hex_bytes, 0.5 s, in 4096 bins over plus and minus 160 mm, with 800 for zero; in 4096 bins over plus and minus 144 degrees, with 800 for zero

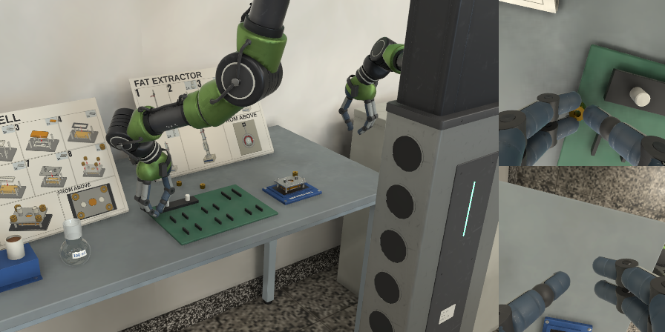R 327 539 1529, 0 100 0, 80 0 -59, 20, tips 0 -19 146, 12 18 146, -12 18 146. L -213 651 1207, 0 100 0, 71 0 70, 2, tips 0 10 145, 12 -9 147, -12 -9 146. Base. Camera 681, 1 40 92, 100 -2 0

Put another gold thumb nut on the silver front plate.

800800800800800800D6680080080080080080080080080077C96A5CC7FF8037B1FFF800800800800800800800800800800800800
